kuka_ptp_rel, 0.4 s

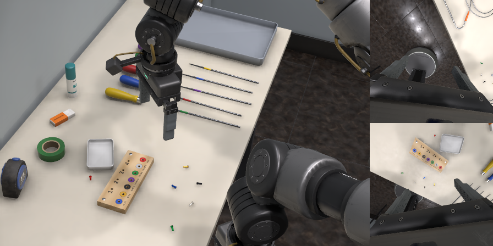R joints -34 125 20 117 -60 17 137, 419 -475 987, 0 0 -100, 0 -100 0, 110. L joints 114 -13 -116 92 -57 22 -164, 452 -72 951, 0 0 -100, 0 -100 0, 110. Torso joints 718. Camera 803 334 1788, -36 -64 -67, -90 43 6

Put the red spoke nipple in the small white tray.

R: PTP_REL {A1 0.05, A2 0.09, A3 -0.18, A4 -0.07, A5 0.15, A6 0.06, A7 -0.05}
L: PTP_REL {A1 -0.02, A2 0.12, A3 0.08, A4 0.17, A5 -0.08, A6 -0.09, A7 0.02}
SET_torso({t1 -10.6})
